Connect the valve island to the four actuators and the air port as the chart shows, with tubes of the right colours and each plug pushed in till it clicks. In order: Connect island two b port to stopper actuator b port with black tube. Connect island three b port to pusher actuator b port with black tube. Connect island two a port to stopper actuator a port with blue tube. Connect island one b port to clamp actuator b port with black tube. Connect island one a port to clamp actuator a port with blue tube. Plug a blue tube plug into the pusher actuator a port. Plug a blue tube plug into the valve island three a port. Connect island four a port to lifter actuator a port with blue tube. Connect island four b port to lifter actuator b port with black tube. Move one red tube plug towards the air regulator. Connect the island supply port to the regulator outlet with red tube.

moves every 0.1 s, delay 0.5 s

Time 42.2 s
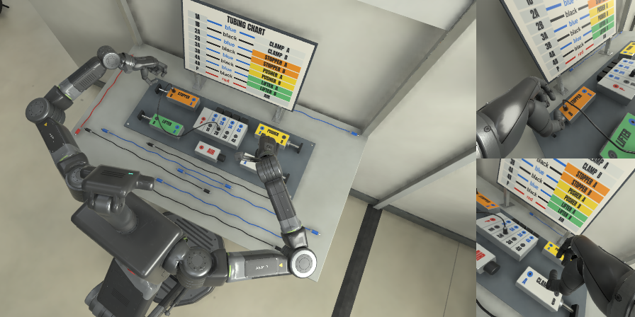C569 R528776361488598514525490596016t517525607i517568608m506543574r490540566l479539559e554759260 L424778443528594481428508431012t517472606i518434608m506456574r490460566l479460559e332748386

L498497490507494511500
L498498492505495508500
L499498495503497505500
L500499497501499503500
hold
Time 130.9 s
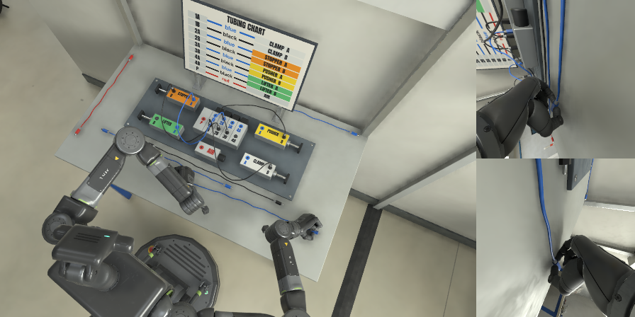C569 R582814293568561460543510590001t518535606i519557607m507544565r490542558l479541553e545756216 L440814350426561527459490409001t518466606i519444607m506456565r490458558l479459553e413741357

hold
R499497499500501502500 L499498500499500499500e501493499
R497493500502501504500t501517490l500501500 L500495499498500497500t501483490i504517489l500500499e501486499
R495485502504502506500t501516491i503484491 L501489499497500494500e497479500
R492479505506503507500t501512493i503488493m500500499r500500499 L502483499497499492500t500487493i503513492r500500499e491480503
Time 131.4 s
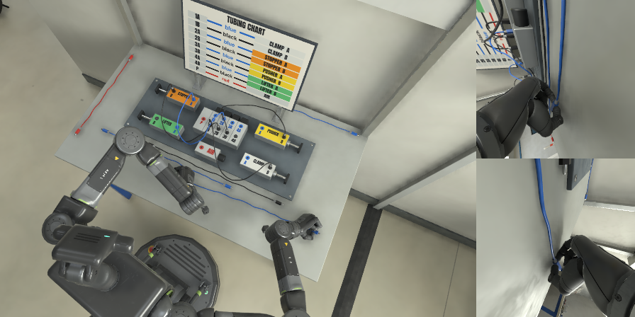C569 R582814292568561460543510590001t518536605i519557607m507545563r490543556l478541551e545756216 L440814350426561527459490409001t518465606i519444608m507455563r490457556l478458551e413741357

R489474509509504508500t500508496i502492496l500500499 L504478501495499490500t500492496i502509495m500500499r500499499
R486475512511506509500t500506497i502493497 L504477504494500488500t500494497i502507496e473487511
R484474516512508509500 L504475508494501486500e467487512
R483474519513509508500 L504474510493501485500i501507496e464486511
R483475519514510508500 L504473510493501485500
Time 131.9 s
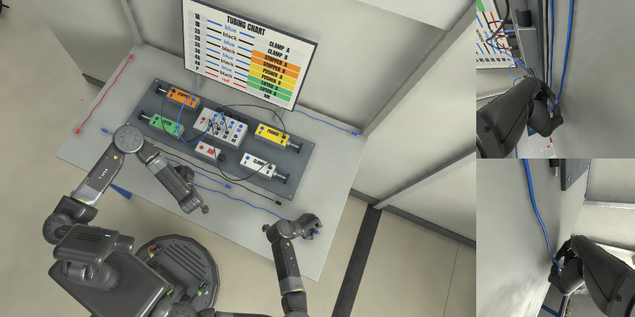C569 R581811293563567461544510589000t518536606i519557608m507545563r490543556l478542551e545753214 L441812349429566525458490410001t518465606i519444608m507455563r490457556l478458551e411734358

R483474519514510508500 L504473510493501485500
R482474518515510508500 L504473510493501484500
R481474518515510508500 L504473511493501484500
R481475519514510508500 L505475513493501485500
R481477520514510508500e500496516 L506477515493501485500
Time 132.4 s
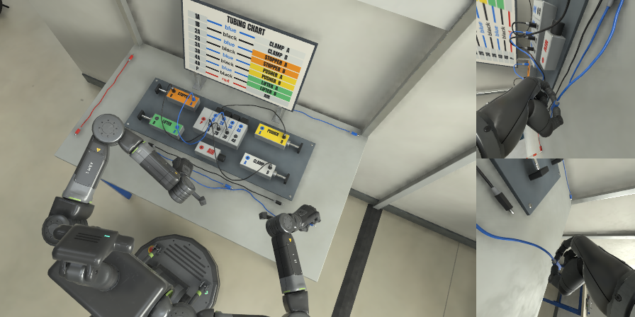C569 R573799301547583471555499584001t518535606i520557608m507545562r490543555l478542550e546751217 L444800352447583517455490411002t518466606i519444608m507455562r490456555l478458550e395726363

R479481523514510508500e500497517 L508480520493501484500
R476485525514509508500e499500520 L511484526493501484500
R473489529514509508500e498503523 L515489533493502484500
R472492531514510508500 L518492537493502484500t500492496i501509495m500500501r500501500
R471494531514510508500 L519494539493501484500t501490495i502510494
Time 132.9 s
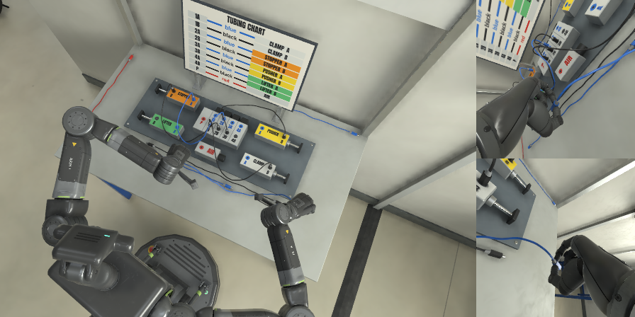C569 R563787312530595487570487570001t518535606i520557608m507545562r490543555l478542550e546749223 L448787358472596506451491413002t518466606i519444608m507455562r490456555l478458550e376724365

R471495531515510508500 L519495539493501485500t501489494i502511493e491512501
R470495531515510508500 L519495540493501484500t501487493i502513492e495511501
R471495531514509508500 L519495539493501484500t502486492i500514491
R470495531514509508500 L519495539493501484500t502485492
R470495532515509508500e487508531 L520495540494501484500
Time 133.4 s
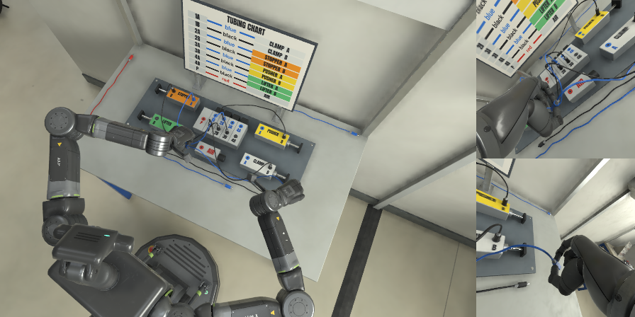C569 R550781327515599508583483553001t518535606i520557608m507545562r490543555l478542550e544751236 L457781374500600494447494416002t518466606i519444608m507455562r490457555l478458550e364729366

R470495532515510508500e486507531 L521496540494501484500t502485492
R471495531515510508500e484508530 L521496538493501484500
R471496530515509508500 L519499535493501484500
R472498529515509508500 L517502530493501484500
R476505524515507507500t501506497i500493496l501500501 L514509520492501485500
